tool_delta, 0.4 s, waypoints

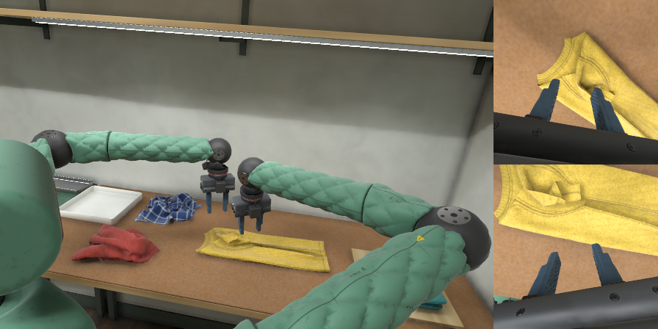R 50 550 906, 4 98 18, 95 -9 29, 45. L -64 553 1028, 2 100 -4, 94 -1 34, 45. Base. Camera 680, 3 35 94, 100 -7 0

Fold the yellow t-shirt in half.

R552369515502498549500 L547491512506490553500 B500500500
